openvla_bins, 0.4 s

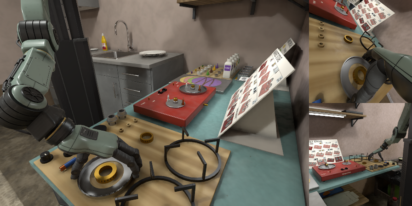R -131 189 448, 7 90 43, 98 -14 14, 115, tips 19 -31 138, 28 135 144, 5 137 142, -16 132 142. Base. Camera 373, -4 -90 -43

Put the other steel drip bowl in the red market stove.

128 128 128 128 128 128 255 128 138 131 128 121 131 128 122 130 128 125 130 128 128 128
